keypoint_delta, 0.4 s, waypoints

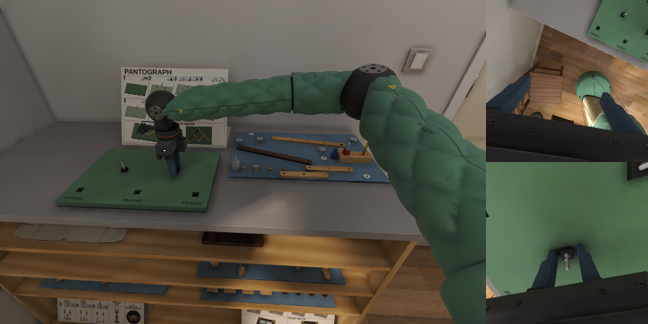R -214 434 586, 0 100 0, 6 0 100, 31. L -588 -19 335, 0 100 0, 99 0 11, 110. Base. Head -6 34. Camera 466, 0 57 82, 100 -1 0

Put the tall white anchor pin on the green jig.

R500489500500500505500499496 L500500500 B500500500
